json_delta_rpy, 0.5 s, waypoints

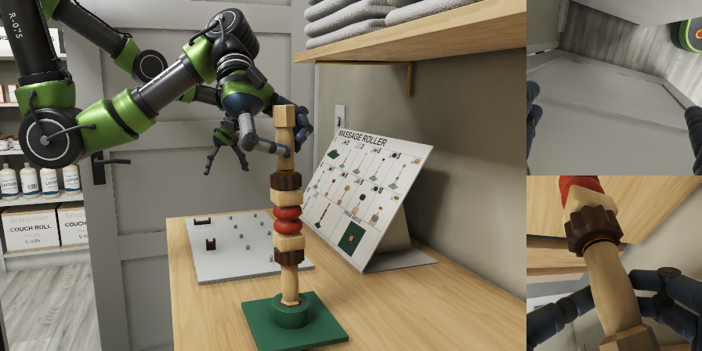R 441 -527 291, 42 -57 -70, 90 36 24, 19, tips 0 -19 130, 12 19 131, -12 15 129. L 637 240 108, 0 0 -100, -100 0 0, 126, tips 0 75 145, 12 -74 147, -12 -74 147. Base. Camera 141 -995 378, 45 87 -22, 89 -46 -1

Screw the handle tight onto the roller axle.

{"right": {"position": {"x": 0.5, "y": 2.4, "z": -0.2}, "rotation": {"roll": 0.3, "pitch": 0.2, "yaw": 0.2}, "grip": 0.33, "thumb": {"thumb_x": 0.0, "thumb_y": -11.1, "thumb_z": -0.4}, "index": {"index_x": 0.0, "index_y": 9.7, "index_z": 0.1}, "middle": {"middle_x": 0.0, "middle_y": 11.8, "middle_z": 1.0}}, "left": {"position": {"x": -0.2, "y": 0.7, "z": 0.0}}, "base": {"forward": 0.0, "left": -0.1, "turn_left": 0.0}}
